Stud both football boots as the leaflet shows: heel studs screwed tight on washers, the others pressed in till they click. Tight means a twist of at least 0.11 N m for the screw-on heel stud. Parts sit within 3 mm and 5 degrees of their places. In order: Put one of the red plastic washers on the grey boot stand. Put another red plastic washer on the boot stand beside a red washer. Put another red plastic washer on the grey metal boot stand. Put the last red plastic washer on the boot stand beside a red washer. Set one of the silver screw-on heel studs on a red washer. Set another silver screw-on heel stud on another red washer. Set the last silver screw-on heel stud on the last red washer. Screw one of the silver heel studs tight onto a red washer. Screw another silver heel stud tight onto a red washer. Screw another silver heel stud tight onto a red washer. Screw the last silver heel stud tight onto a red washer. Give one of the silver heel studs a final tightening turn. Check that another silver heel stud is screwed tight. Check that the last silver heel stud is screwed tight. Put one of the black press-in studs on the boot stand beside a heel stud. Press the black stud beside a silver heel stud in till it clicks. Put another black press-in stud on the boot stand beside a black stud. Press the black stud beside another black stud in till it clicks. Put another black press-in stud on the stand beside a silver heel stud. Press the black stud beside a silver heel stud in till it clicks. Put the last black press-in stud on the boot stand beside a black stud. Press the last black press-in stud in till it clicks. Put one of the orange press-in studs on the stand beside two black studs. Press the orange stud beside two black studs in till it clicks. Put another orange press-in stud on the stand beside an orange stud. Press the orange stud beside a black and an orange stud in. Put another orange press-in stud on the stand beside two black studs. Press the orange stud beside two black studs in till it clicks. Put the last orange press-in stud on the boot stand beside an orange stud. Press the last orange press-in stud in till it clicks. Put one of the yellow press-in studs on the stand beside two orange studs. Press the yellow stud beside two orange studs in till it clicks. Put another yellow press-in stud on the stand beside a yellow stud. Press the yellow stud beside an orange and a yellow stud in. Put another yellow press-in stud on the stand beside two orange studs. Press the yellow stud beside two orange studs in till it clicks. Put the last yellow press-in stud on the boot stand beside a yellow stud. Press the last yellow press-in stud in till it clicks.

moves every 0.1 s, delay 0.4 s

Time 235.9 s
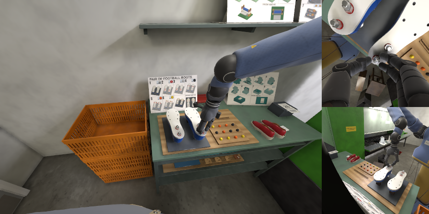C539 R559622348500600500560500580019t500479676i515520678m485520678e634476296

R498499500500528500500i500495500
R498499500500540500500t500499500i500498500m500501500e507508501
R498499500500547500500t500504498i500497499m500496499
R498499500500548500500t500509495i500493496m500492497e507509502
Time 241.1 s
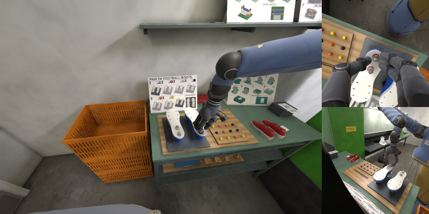C539 R560620349500600500414499449020t500478677i515520678m485520678e646492298

R498499499500450499500e495493499
R498498499500450500500
R498498499500451500500e497493497
R498499499500451500500
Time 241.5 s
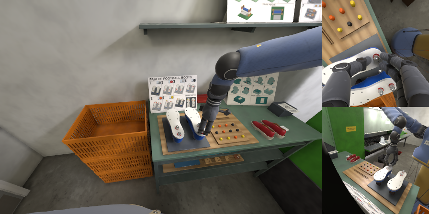C539 R559620349500600500470500405020t500478677i515520678m485520678e644489297

R497499499500450500500e497493499
R497499499500451500500
R498499498500451500500e496493498
R498499498500451500500
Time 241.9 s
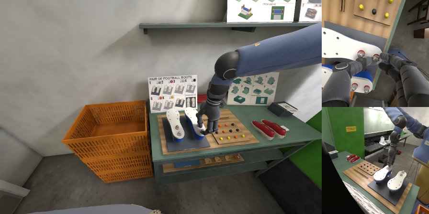C539 R559620349500600500542500409020t500478677i515520678m485520678e642485297

R498498498500451500500e497493497
R499499498500450500500
R499499499500450500500e497493497
R499500499500451500500
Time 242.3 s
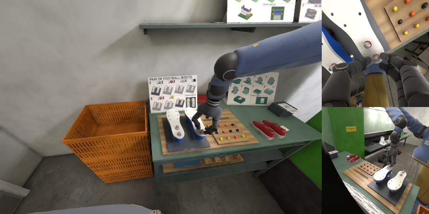C539 R559620349500600500592500461020t500478677i515521678m485520678e639482297

R499502498500451500500e496495499
R499504498500451500500
R499505499500451500500t500501500m500499500e496496501
R499503499500463500500t500505500i500496500m500495500
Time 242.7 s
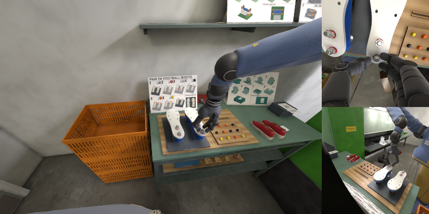C539 R559620348500600500594500533020t500478677i515521678m485520678e637478296

R499500500500483500500
R499499499500501500500t500505500i500496500m500495500
R499499499500513500500t500505500i500496500m500500499
R499499500500525500500t500499500i500496500
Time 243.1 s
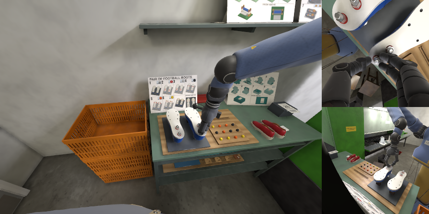C539 R559623348500600500550500587019t500479677i515520678m485520678e634476296

R498499501500538500500t500499500i500496501m500501500e506508502
R498499501500546500500i500496500
R498499500500548500500i500495500e506510502
R499500500500548500500i500494500
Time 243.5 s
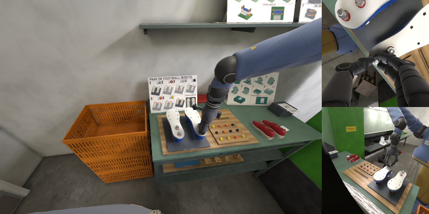C539 R559623348500600500554500584010t500484677i515516678m485516678e634476296

R499500500500549499500e506510503
R498501499500549499500t500505498i500497498m500496499
R498501499500548500500t500510496i500494496m500493497e506510503
R498500499500548500500t500514494i500492495m500490496
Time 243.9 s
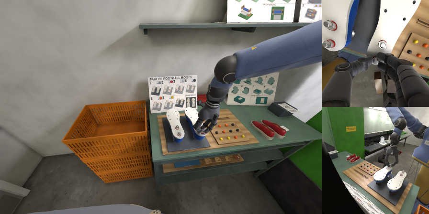C539 R559623348500600500595500532011t500482677i515512678m485517678e637479297

R499500499500548500500i500491496
R499500498500548500500e507511501
R499499498500548500500i500494498
R499499498500548500500i500496499m500491497e506509501
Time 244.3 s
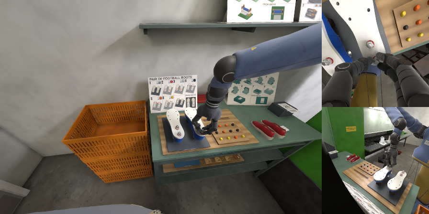C539 R559623349500600500592500461007t500483676i515510678m485516678e639482298

R499499498500548500500
R498499498500548500500
R498499498499548500500e506510501
R498499498499548500500
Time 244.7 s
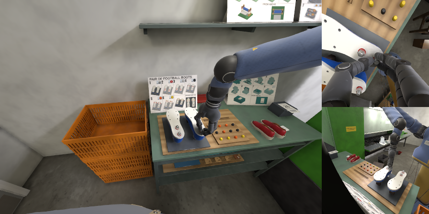C539 R559623349500600500544500410004t500484676i515506676m485516677e641486298

R498499499500549500500e505509501
R498499499500549500500
R497499499500548500500e506509501
R497499499500548500500i500498499m500490496
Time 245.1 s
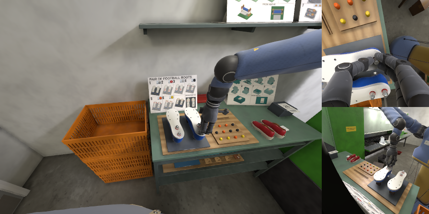C539 R560623349500600500474500403004t500484676i515506676m485516678e644489299

R497499499500548500500e505509501
R497499500500548500500
R497499500500548500500e505509500
R497499500501548500500
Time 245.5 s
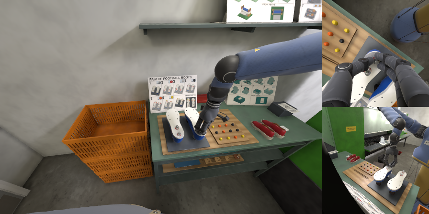C539 R560623349500600500417500445004t500484676i515506676m485516678e646493299

R498499500501549500500e505509500
R498499501500549500500
R498499501500548500500e504509501
R498499501500548500500
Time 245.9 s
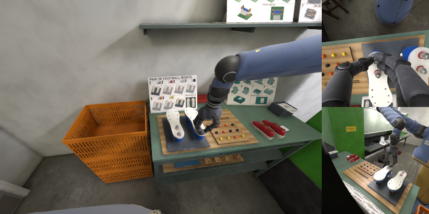C539 R560623348500600499401500513004t500484676i515506676m485515677e647496300

R498499501501548500500e504508500
R499499501501534500500
R500499501500515500500
Ri500499500m500490496
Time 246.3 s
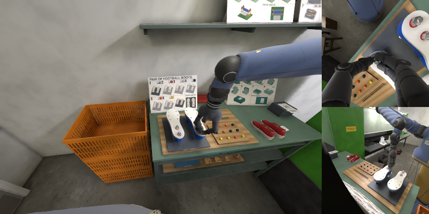C539 R560623348500600499434500575004t500484676i515506676m485515677e649499300

hold
Rt500511496m500491497
R500498501t500505499i500499500m500496499
R500497502501498499500t500499500i500500499m500501500
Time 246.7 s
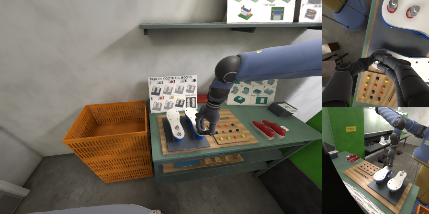C539 R559623348499600499469500595004t500484676i515506676m485515677e650501300

R500494502501485499500t500498500i500502500m500502500
R501491501500466499500t500497499i500504500m500503500e499491496
R501490500500455500500t500497499i500504500m500505500e499488493
R499494500500452500500t500498500i500503500m500502500e498491496
R499497500500452500500i500502500e498494498
R498499501500452500500i500506500
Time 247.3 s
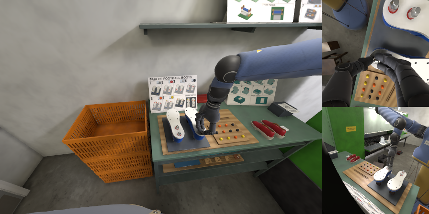C539 R559623348500600500461500592007t500482677i515507676m485516678e650501300

R498499500500452500500t500499500i500508501m500501500e498495499
R499499500500453500500
R499498500501453500500i500505501e498494497
R499498501501452500500t500499501
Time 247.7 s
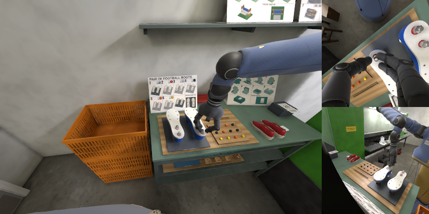C539 R560620348500600500411500546013t500480676i515511677m485519678e648496298

R498498500500452500500e496494499
R498499500500451499500
R498499500500451500500e496494499
R497499500500451500500
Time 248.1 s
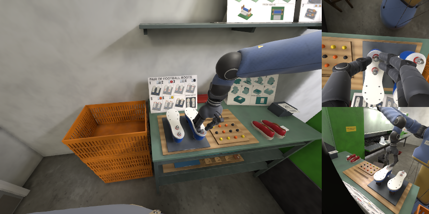C539 R560620348500600500403500478018t500479676i515519677m485520678e647493298

R497499500501451500500e497494499
R497499500501451500500
R498498499500450500500e496493498
R498499499500450500500
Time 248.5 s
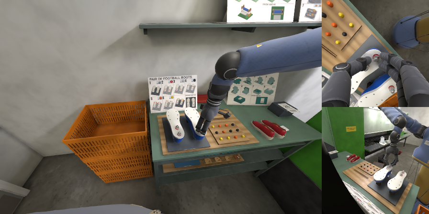C539 R560620349500600499442500419019t500478677i515520678m485520678e645490298

R498499499500451500500e496493498
R498499499500451500500
R497498499500451500500
R498499498500451500500e496493498
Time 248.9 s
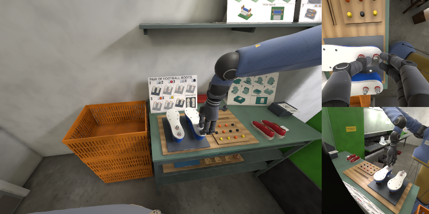C539 R559620349500600500512500401019t500478677i515520678m485520678e643486297

R498499498500450500500
R498498498500450500500
R499499498500451500500e497494497
R499499498500451500500
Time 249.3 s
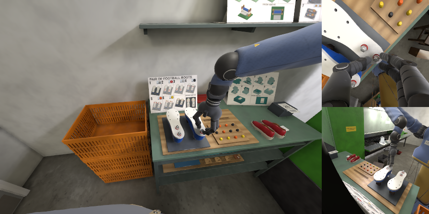C539 R559620349500600500575500434019t500478677i515520678m485520678e641483297

R498500499500450500500e496493498
R499501499500450500500
R499503499500451500500e497496500
R499505499500451500500
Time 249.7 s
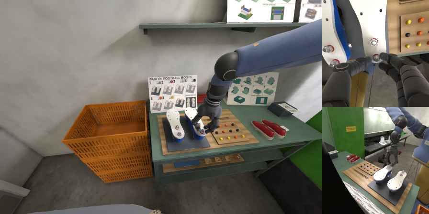C539 R559620348500600500600500502019t500478677i515520678m485520678e638479296

R500505499500460500500t500506500i500496501m500496501e497498501
R499502499500479500500
R499498499500498500500t500506499i500496500m500496500
R499498499500511500500t500506500i500494500m500494500
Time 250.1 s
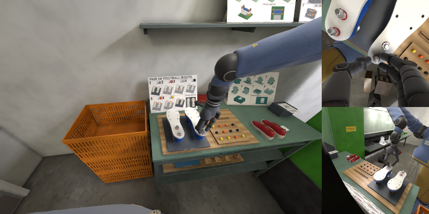C539 R559621348500600500573500569019t500478677i515520678m485520678e635476296

R499499500500523500500t500501500i500494500m500494500
R498499501501536500500e506508502
R498499501501544500500i500493499m500499499
R498500500500547500500t500504499i500498499m500498499e507510503
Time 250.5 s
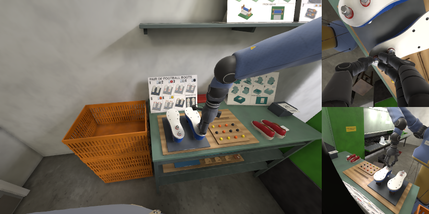C539 R559623348500600500544500590011t500483677i515517678m485517679e634475296

R498500500500548500500t500509497i500495498m500494498
R498500500500549500500t500514495i500493497m500490497e506510502
R499501500500549500500t500515493i500490495m500488495
R499501500500548500500t500514494
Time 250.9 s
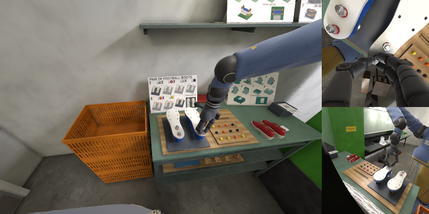C539 R559623348500600500581500559008t500483678i515513679m485513679e636478296

R499500500500548500500i500490496e506510503
R500500500500548499500
R500500500500549499500
R499500500500549500500e507511501
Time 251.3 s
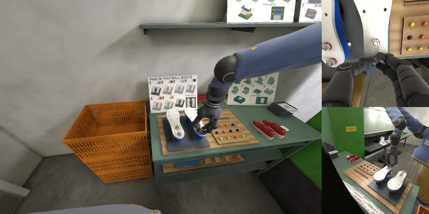C539 R559623348500600500600500491004t500485677i515512678m485512678e639482297

R500500499500548500500
R500500499500548500500e506509501
R499500499500548500500
R499500499500548500500e506510501
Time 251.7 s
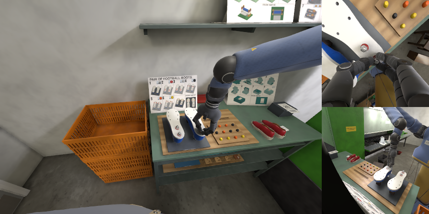C539 R559623349500600500569500428003t500485677i515511678m485512678e641486299

R499500499500548500500
R499500499500549500500e506510501
R499500499500549500500
R499500498500548500500e506510501
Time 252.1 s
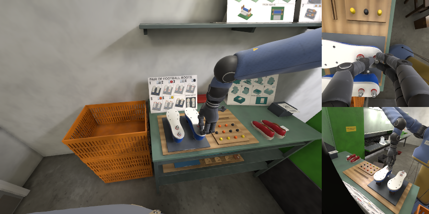C539 R559623349500600500504500400003t500485677i515510678m485512678e643489299

R499500498500548500500
R498500499500548500500e506509500
R498500499500548500500
R498500499500549500500e506509500
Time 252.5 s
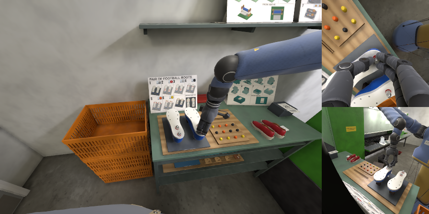C539 R560623349500600500437500422003t500485677i515510678m485512678e645492299

R498500499500549500500
R498500499500548500500i500492497m500488495e506509500
R498500499500548500500
R498500499500548500500e506509500
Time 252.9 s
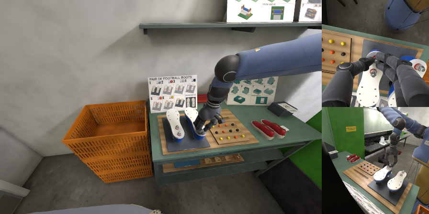C539 R560623348500600500402500482003t500485677i515510678m485512678e647495299

R498500500500548500500
R497500500500548500500e504508501
R498500500501538500500
R498500500501519500500
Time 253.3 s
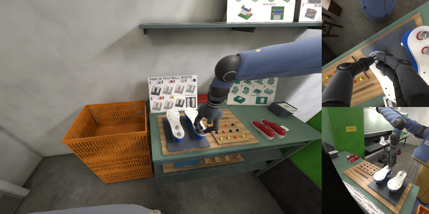C539 R560623348500600500414500552003t500485677i515510678m485512678e649498300

hold
hold
R499499500t500511496i500495498m500491497
R499497500500495499500t500504499i500498500m500497499
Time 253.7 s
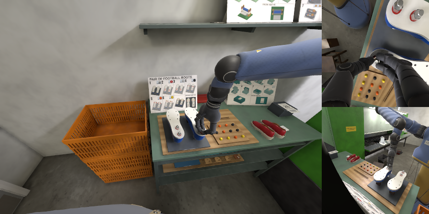C539 R560623348500600500464500593003t500485677i515510677m485512678e650501300

R499494501500479499500t500499500i500501500m500501500
R499490501500462500500t500498500i500502500m500502500e499490495
R500490500500453500500t500497499i500503499m500504500e499489494
R499495500500452500500t500495500i500506500m500507500e499492496
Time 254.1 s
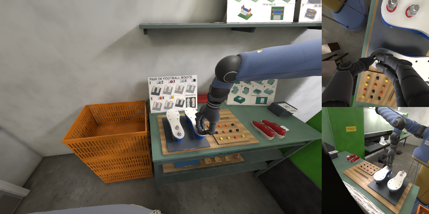C539 R560623348499600500469500595003t500485677i515510678m485512678e650501300

R499498500500452500500t500495500i500508500m500507500e499495498
R499499501500452500500
R498499500500453500500e498495499
R498499500500453500500
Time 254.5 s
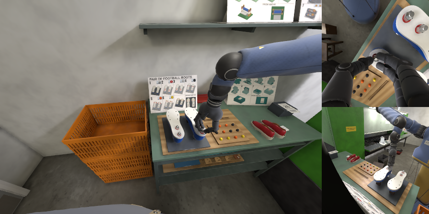C539 R560620348500600500429500571007t500483677i515512678m485513678e649498299

R498498500500452500500e497494498
R499499500500452500500
R499499501501452500500e497494498
R498499501501451500500
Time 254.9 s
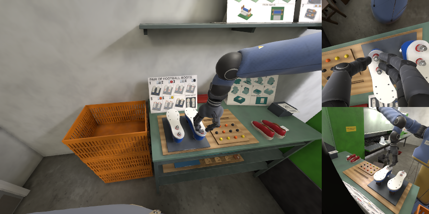C539 R560621348500600500400500508019t500478677i515520678m485520678e648495298

R497498500500451500500
R497499500500451500500e496493499
R498499500500450500500
R498498499500450499500
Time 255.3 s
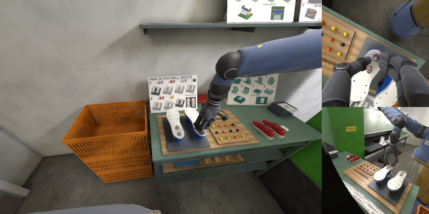C539 R560620349500600500420500440020t500478677i515520678m485520678e646492298

R497499499500451500500e496494499
R497499499500451500500
R498498499501451500500e497493497
R498498499501451500500
